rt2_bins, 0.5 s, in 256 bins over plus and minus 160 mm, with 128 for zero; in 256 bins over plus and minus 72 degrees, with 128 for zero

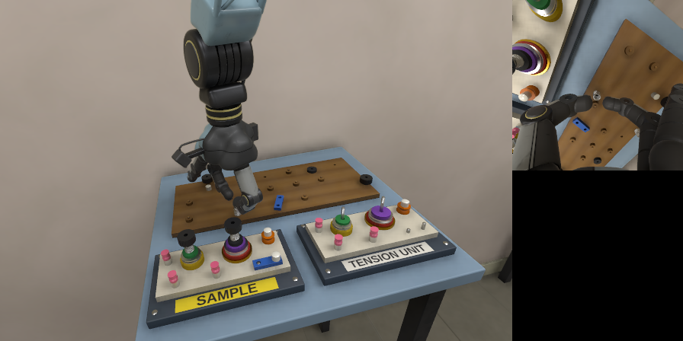R 682 -74 48, 6 0 -100, 99 -13 6, 16, tips 0 -20 158, 30 123 158, 0 18 160, -30 125 157. Base. Camera 307 201 382, 64 -59 -50, -71 -70 -8

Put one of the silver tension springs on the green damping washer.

0 128 126 126 128 128 128 229 128 128 128 128 128 127 128 128 128 128 128 128 128 128 128
